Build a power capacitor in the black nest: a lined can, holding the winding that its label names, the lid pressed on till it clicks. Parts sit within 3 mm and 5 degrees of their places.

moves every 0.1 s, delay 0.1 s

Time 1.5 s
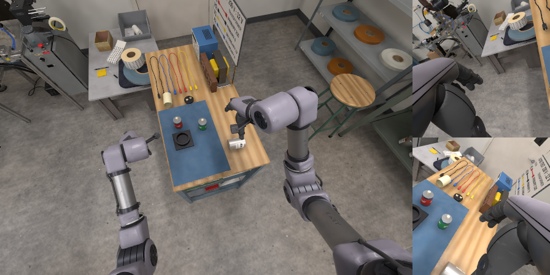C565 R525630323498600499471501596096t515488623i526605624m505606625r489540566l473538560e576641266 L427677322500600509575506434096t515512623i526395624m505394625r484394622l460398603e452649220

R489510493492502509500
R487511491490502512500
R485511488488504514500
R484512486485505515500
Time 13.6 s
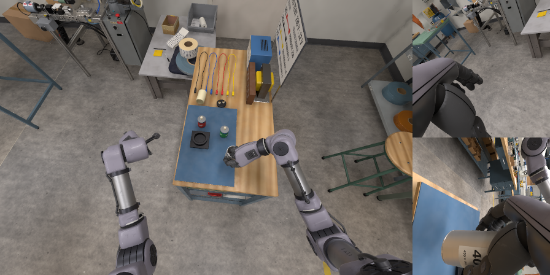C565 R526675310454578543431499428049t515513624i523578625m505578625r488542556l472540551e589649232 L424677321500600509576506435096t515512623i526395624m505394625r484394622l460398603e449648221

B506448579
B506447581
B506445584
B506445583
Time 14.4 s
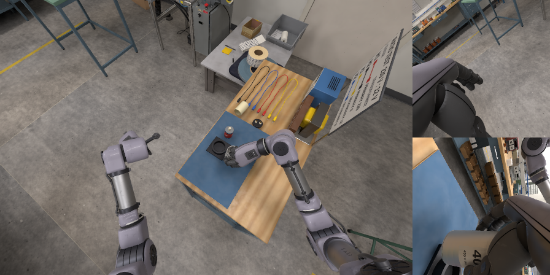C565 R524674310454578543431499428049t515513624i523578625m505578625r488542556l472540551e587648232 L422675320500600509576506436096t515512623i526395624m505394625r484394622l460398603e447647220

B505453572
B504456567
B503458562
B503462556
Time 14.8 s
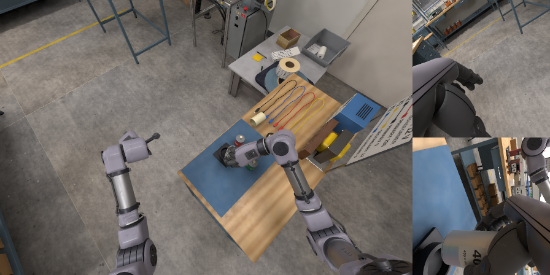C565 R531676308455578544430499429049t515513624i523578625m505578625r488542556l472540551e593650230 L429677320500600509575506435096t515512623i526395624m505394625r484394622l460398603e454649219

B503466551
B503471545
B502475538
B501480531
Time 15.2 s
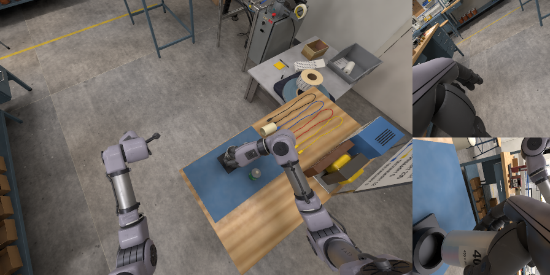C565 R529677313455578544430499429049t515513624i523578625m505578625r488542556l472540551e592651235 L427678325500600509575506435096t515512623i526395624m505394625r484394622l460398603e452650224

B500485523
B500489516
B500494509
hold
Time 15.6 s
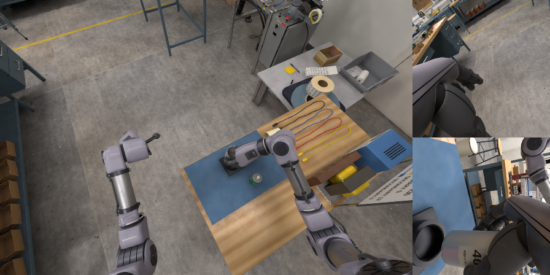C565 R531676312455578544429499429049t515513624i523578625m505578625r488542556l472540551e593650235 L429678324500600509575506434096t515512623i526395624m505394625r484394622l460398603e453650223

hold
hold
hold
R506505497500500499500
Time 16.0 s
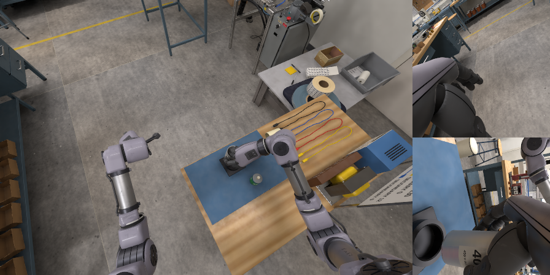C565 R531676312455578544429499430049t515513624i523578625m505578625r488542556l472540551e593650235 L429678325500600509575506434096t515512623i526395624m505394625r484394622l460398603e454650223

R510511494500500498500
R509514494500500498500
R505513497
R502512499
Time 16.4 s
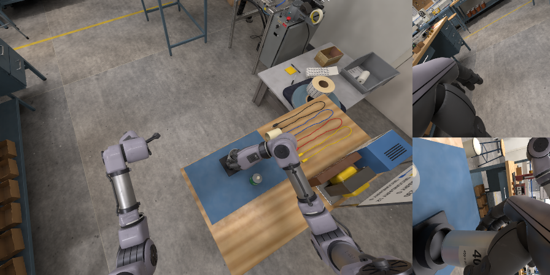C565 R534681310457579544429501430049t515513624i523578625m505578625r488542556l472540551e595650233 L429678325500600509575506434096t515512623i526395624m505394625r484394622l460398603e453650223

R501511500
R500510500
R500511500
R500512500
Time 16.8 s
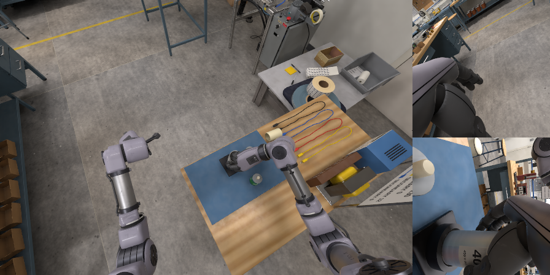C565 R534686310457579544429501430049t515513624i523578625m505578625r488542556l472540551e594650232 L429678325500600509575506434096t515512623i526395624m505394625r484394622l460398603e454650223

R500512499500500499500
R500507500t499509499i500495500m500496498r500501500l500501500
R500502500
hold
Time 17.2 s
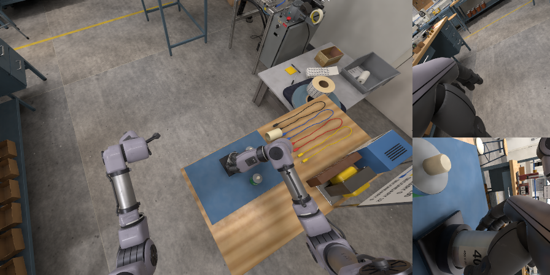C565 R534690310458579544429501430049t515514624i523578625m505578625r488543556l472540551e592651231 L429678325500600509575506434096t515512623i526395624m505394625r484394622l460398603e454650223

hold
Rt501506500i500496500m500497500
Rt500502500i500499500m500499500
Rt500499500i500501500m500501500
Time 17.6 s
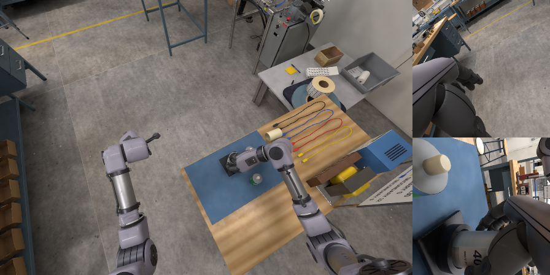C565 R534690310458579544429501430050t514513624i523578626m505578625r488543556l472540551e592651231 L429678325500600509575506434096t515512623i526395624m505394625r484394622l460398603e454650223

hold
Rt500499500i500501500m500501500
Ri500501500m500501500
Rt500497500i500503500m500503500
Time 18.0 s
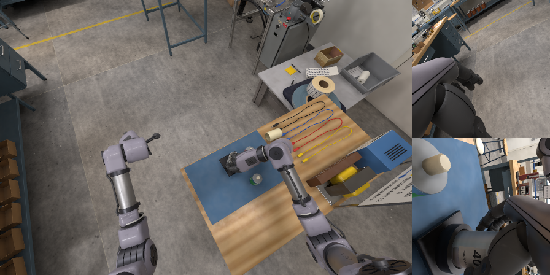C565 R534690310458579544429501430053t514512624i523580626m505579625r488543556l472540551e592651231 L429678325500600509575506434096t515512623i526395624m505394625r484394622l460398603e454650223

Rt500496500i501506500m500505500r500499503l500499502
Rt501497500r500497506l501498505
Ri500503500m500503500r500497507l501498506
R500499500r500499506l500499505
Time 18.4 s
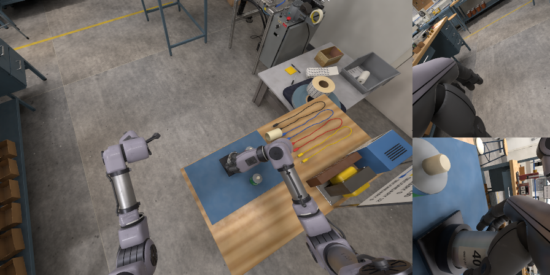C565 R534690310458579544429501430061t514508624i524585626m505584625r488541560l473539555e592651231 L429678325500600509575506434096t515512623i526395624m505394625r484394622l460398603e454650223

R500489500r500500504l500499503
R500478500t500501500i500499500
R501471501498502501500l500500501
R503470503495505503500r500500501l500500501
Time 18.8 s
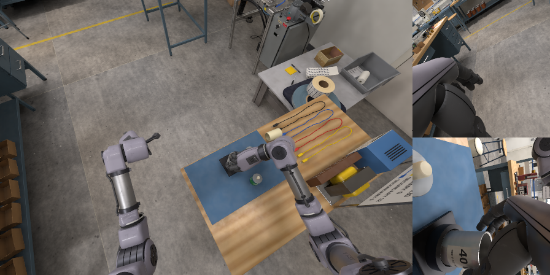C565 R534684310458579544429501430061t515508624i524585626m505585625r489540565l473538559e594651232 L429678325500600509575506434096t515512623i526395624m505394625r484394622l460398603e454650223

R511475509487511508500
R521484516480518512500
R529491521477522512500
R532497523476523511500
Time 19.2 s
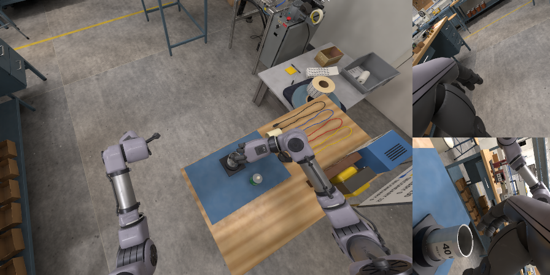C565 R541674314456583535417478448061t515509624i524585626m505585625r489540566l473538559e609643238 L429678325500600509575506434096t515512623i526395624m505394625r484394622l460398603e453650223

R533500524476524511500
R535501525476524509500
R537503526476524507500
R536504527476524506500
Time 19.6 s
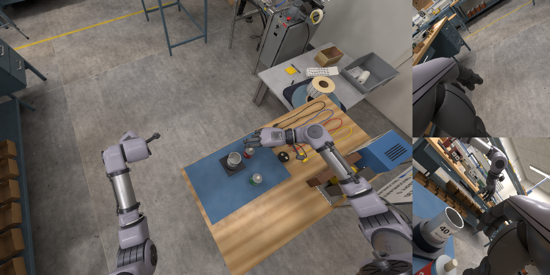C565 R555674324454587519411454493061t515509624i524585626m505585625r489540566l473538559e622631243 L429678325500600509575506434096t515512623i526395624m505394625r484394622l460398603e453650223

R535504526476524505500
R536505526476524504500
R537507527476525503500
R535508526476524501500
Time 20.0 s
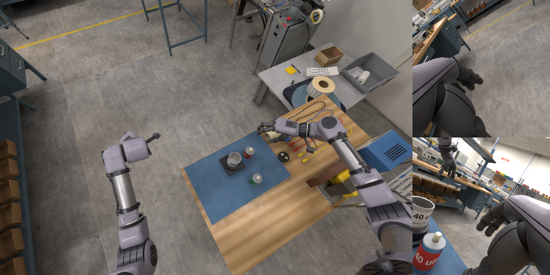C565 R571676335451587503422455542061t515509624i524585626m505585625r489540566l473538559e625626248 L429678325500600509575506434096t515512623i526395624m505394625r484394622l460398603e453650223

R535510525475524499500
R533512524476524498500
R530515522477522498500
R525517519479520497500
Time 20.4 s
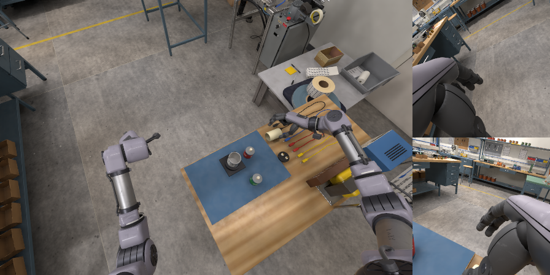C565 R586681346450586488444478580061t515509624i524585626m505585625r489540566l473538559e623626254 L429678325500600509575506434096t515512623i526395624m505394625r484394622l460398603e454650223

R517519513483515496500
R508517507489509497500
R503511503495505498500
hold
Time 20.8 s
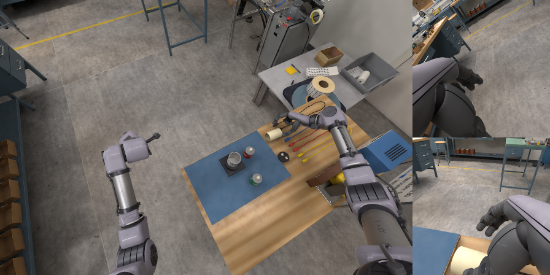C565 R593688351449583479461499592061t515509624i524585626m505585625r489540566l473538559e616628261 L429678325500600509575506434096t515512623i526395624m505394625r484394622l460398603e454650223

hold
R500500500500500499500
hold
hold
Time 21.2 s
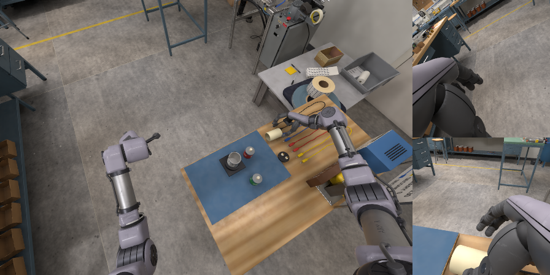C565 R593688351450584479462500593061t515509624i524585626m505585625r489540566l473538559e615628261 L429678325500600509575506434096t515512623i526395624m505394625r484394622l460398603e454650223

R500510500
R500519500
R499522500
R500521500
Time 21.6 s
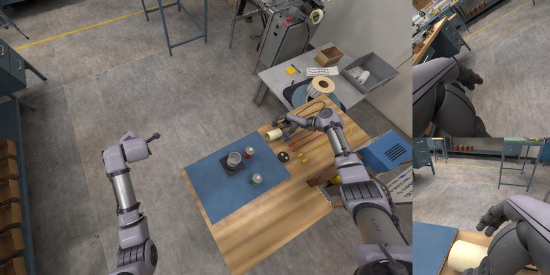C565 R593693351449584479462500593061t515509624i524585626m505585625r489540566l473538559e613629263 L429678325500600509575506434096t515512623i526395624m505394625r484394622l460398603e454650223

R500520500
R500516500t500502500i500499500m500499501
R500509500t500505500i500495500m500495501
R500503500t500508500i499492500m500492500
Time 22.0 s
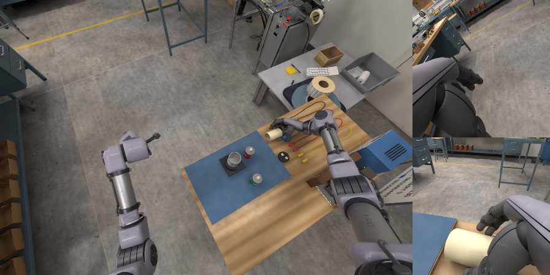C565 R593701351449584479462500593059t515510624i524584626m505585625r489540566l473538559e608630267 L429678325500600509575506434096t515512623i526395624m505394625r484394622l460398603e454650223

Rt500510500i499490500m500490500
Rt500504500i500499500m500498500
Rt501508499i500498499m500497499r500500497l500500498
R501498500i500497499
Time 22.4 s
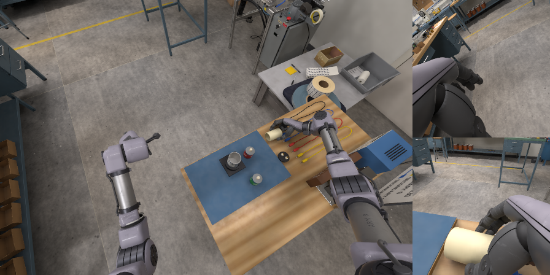C565 R593701351450584479462500593046t515516625i523578626m505577626r489540566l473538559e607630267 L429678325500600509575506434096t515512623i526395624m505394625r484394622l460398603e454650223

R501490500501499500500t501508499i500494499m500495499r500500497l500500497
R500482500504498500500r500500497
R498481499513492501500t500508499l500500498
R496484497523486501500r500500497l500500498
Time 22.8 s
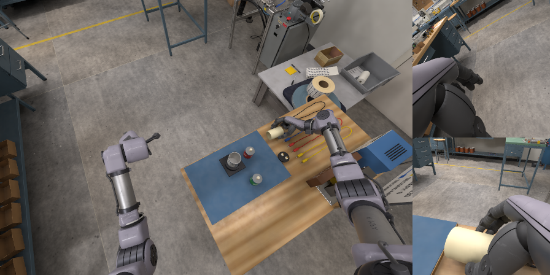C565 R593696351450585482459495591044t515518624i523577625m505576625r489540561l473538556e610630265 L429678325500600509575506434096t515512623i526395624m505394625r484394622l460398603e453650223

R493488495528484500500r500501497l500500498
R491490495528483498500
R488492495528482497500r500501497l500501498
R487493495528482496500
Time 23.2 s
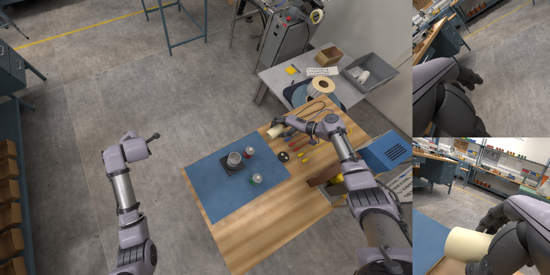C565 R590691350454588506438463569043t515518624i523577625m505576625r488541558l473538554e617629258 L429678325500600509575506434096t515512623i526395624m505394625r484394622l460398603e453650223

R485495494528482494500
R484497493528482492500r500501499l500501498
R483498494527483491500
R482499494527483489500
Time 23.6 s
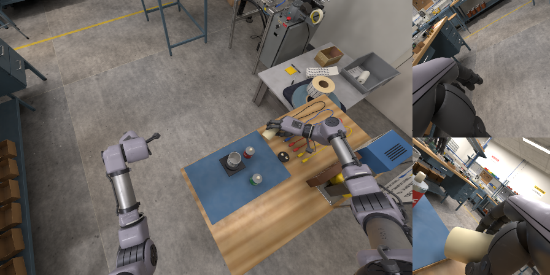C565 R583689348458585531420449530043t515518624i523577625m505576625r488542556l472539552e618629255 L429678325500600509575506434096t515512623i526395624m505394625r484394622l460398603e453650223

R481499493527484488500
R481500493527484487500
R482501494526485485500
R483502495525486484500
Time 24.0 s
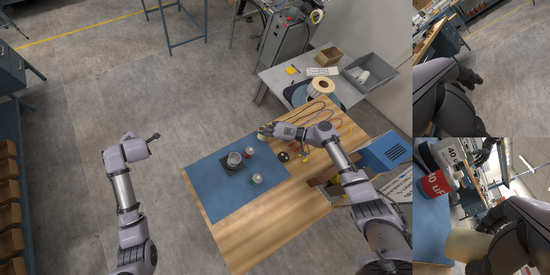C565 R575689346463575555408462490043t515518624i523577625m505576625r488543556l472539551e619631250 L429678325500600509575506434096t515512623i526395624m505394625r484394622l460398603e454650223

R484503494524487484500
R486504495521489485500
R490504497516493488500
R494504498511495491500
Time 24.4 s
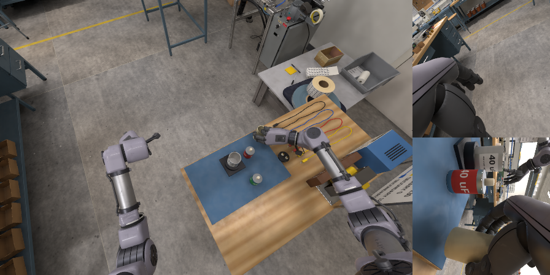C565 R569689345467561572407492465043t515518624i523577625m505576625r488543556l472539551e617635245 L429678325500600509575506434096t515512623i526395624m505394625r484394622l460398603e454650223

R497503499505498495500
hold
R500500500500500500500
hold
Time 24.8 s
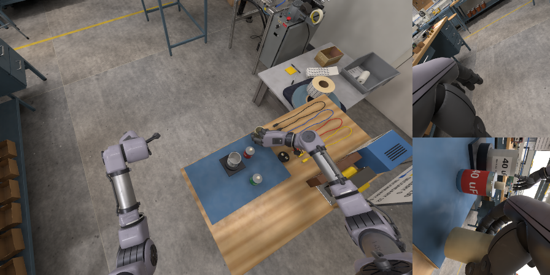C565 R568690344469558576408500462043t515518624i523577625m505576625r488543556l472539551e616636243 L429678325500600509575506434096t515512623i526395624m505394625r484394622l460398603e454650223

hold
R500505500
R500509500500500499500
R499509500
R500507500t501506499i500497500m500497499l500501500
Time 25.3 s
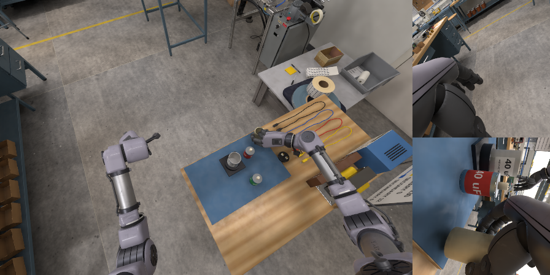C565 R568692344469558576408501462043t515518624i523577625m505576625r488543556l472539551e615637243 L429678325500600509575506434096t515512623i526395624m505394625r484394622l460398603e454650223

Rt500502500i500499500m500499500
Rt500499500i500501500m500501500l500499500
Rl500499500
Rt500499500i500501500m500501500
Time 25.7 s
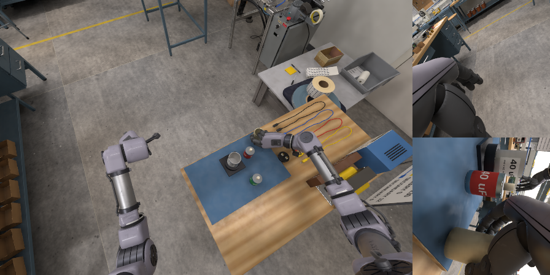C565 R568694344469558576408501462045t515517624i523577625m505577625r488543556l472540551e614638243 L429678325500600509575506434096t515512623i526395624m505394625r484394622l460398603e454650223

Rt500499500i500501500m500501500
Rt500497500i500503500m500503500
Rt500496500i500504500m500504500
Ri500503500r500500501l500500501
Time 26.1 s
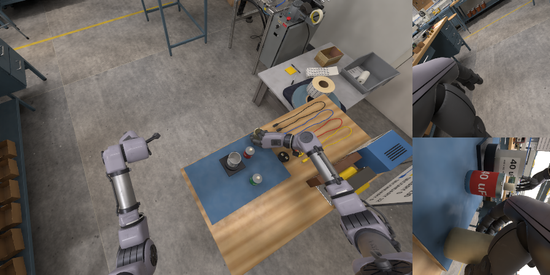C565 R568694344469558576408501462049t515515624i523579625m505579625r488543556l472539551e614638243 L429678325500600509575506434096t515512623i526395624m505394625r484394622l460398603e454650223

Rr500499505l500499504
R500498500r500497506l500499506
R500488500r500498507
R500478500498501500500t500498500i500501500m500501500r500499505l500499504
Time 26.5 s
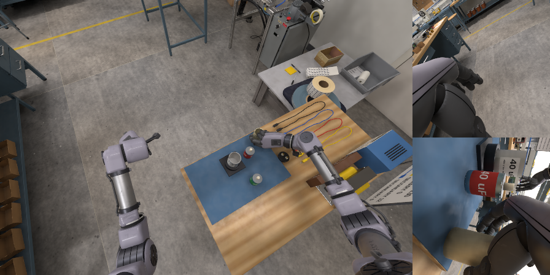C565 R568694344469558576408501462055t515512624i524582625m505582625r488541560l473538555e614638243 L429678325500600509575506434096t515512623i526395624m505394625r484394622l460398603e454650223

R500477501492504502500t500497500i500503500m500503500
R499481501484508505500r500500502l500500502
R499485503477513506500
R499488504472518506500
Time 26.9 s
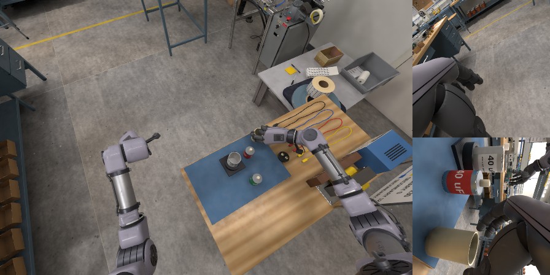C565 R568685344472566570405494468059t515510624i524584625m505584625r489540565l473537559e618634243 L429678325500600509575506434096t515512623i526395624m505394625r484394622l460398603e453650223

R498490504472520505500
R497491503472521504500
R497491504472523501500
R498493504473524499500
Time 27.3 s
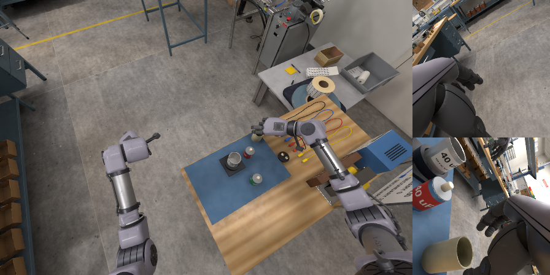C565 R567681345483589543402480502060t515509624i524585625m505585625r489540566l473538559e615635247 L429678325500600509575506434096t515512623i526395624m505394625r484394622l460398603e454650223

R498497504475524497500
R498501504478522496500
R498503503483518496500
R499504502489511496500
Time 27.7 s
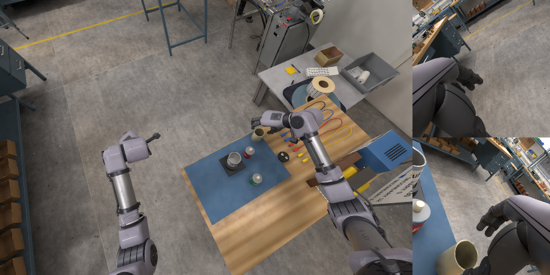C565 R567680345496599510410492542060t515509624i524585625m505585625r489540566l473538559e606639253 L429678325500600509575506434096t515512623i526395624m505394625r484394622l460398603e454650223

R500503501494506498500
hold
hold
R501507499
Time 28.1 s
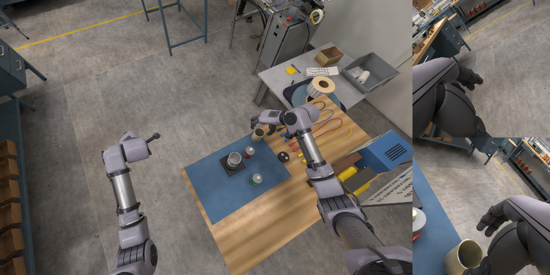C565 R567682345499600500415500552060t515509624i524585625m505585625r489540566l473538559e601641256 L429678325500600509575506434096t515512623i526395624m505394625r484394622l460398603e454650223

R501514499500500499500
R500515499
R499513500
R500507500
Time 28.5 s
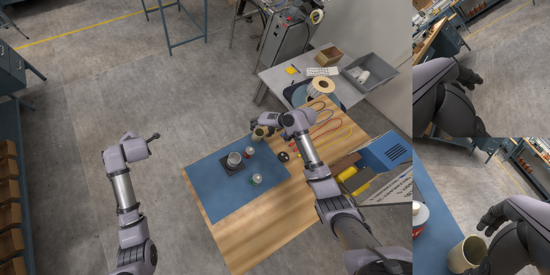C565 R567686345500600500415500552060t515509624i524585625m505585625r489540566l473538559e599642255 L429678325500600509575506434096t515512623i526395624m505394625r484394622l460398603e454650223

hold
hold
Rt500502500i500498500m500498500
Rt500506500i499494500m500495500
Rt500509500i499491500m500492500
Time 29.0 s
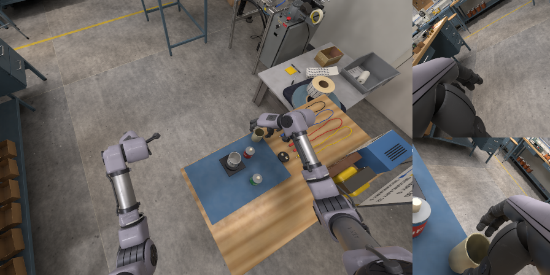C565 R567688345500600500415500552058t515510624i524584625m505584625r489540566l473538559e599643255 L429678325500600509575506434096t515512623i526395624m505394625r484394622l460398603e454650223

Rt500505500i500495500m500495500
Rt500504500i500495500m500495500
Rt500503500i500496500m500496500
Rt500499500i500499500m500499500
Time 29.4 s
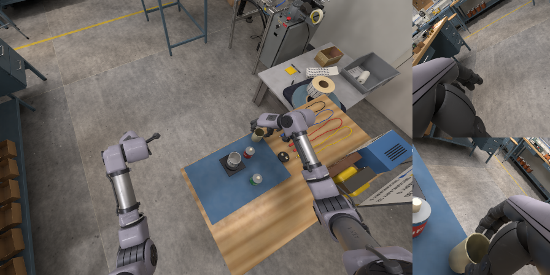C565 R567688345500600500415500552045t515516625i523576625m505577625r489540566l473538559e599643255 L429678325500600509575506434096t515512623i526395624m505394625r484394622l460398603e454650223

Rt501504500i500499500m500499500r500500499
Rt501509499i500497500m500497499r500500497l500500497
hold
R500498500t501509498i500494499m500495498r500500497
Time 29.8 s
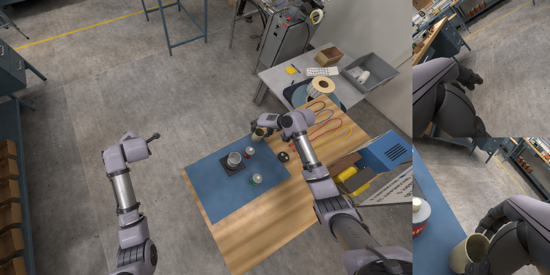C565 R567688345500600500415500552043t515518625i523576626m505576625r489540564l473538558e599643255 L429678325500600509575506434096t515512623i526395624m505394625r484394622l460398603e454650223

R500487500m500494499r500500497l500500498
R499474499t500509499l500500498
R494462494m500495499r500500497l500500498
R488455488500499500500l500501498
